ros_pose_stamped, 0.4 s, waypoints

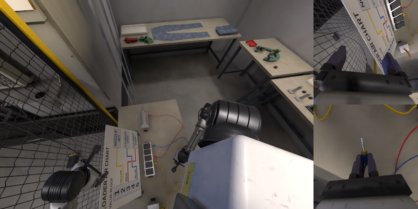R 42 -140 73, 11 25 -96, 98 -19 6, 13. L 434 68 466, 11 -15 -98, -98 14 -13, 94. Base. Camera 186 -61 1023, 19 -46 -87, -92 -39 0
right_pose: {position: {x: 0.0417, y: -0.1396, z: 0.0733}, orientation: {x: -0.762, y: -0.633, z: -0.124, w: 0.064}}
right_gripper: {position: 0.0135}
left_pose: {position: {x: 0.4337, y: 0.0681, z: 0.4665}, orientation: {x: 0.650, y: -0.754, z: 0.093, w: 0.008}}
left_gripper: {position: 0.0940}
base: {forward: 0.0000, left: 0.0000, turn_left: 0.000}

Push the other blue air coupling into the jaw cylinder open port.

right_pose: {position: {x: 0.1487, y: -0.2454, z: 0.0702}, orientation: {x: -0.856, y: -0.497, z: -0.141, w: 0.030}}
right_gripper: {position: 0.0000}
left_pose: {position: {x: 0.4336, y: 0.0680, z: 0.4664}, orientation: {x: 0.650, y: -0.754, z: 0.093, w: 0.008}}
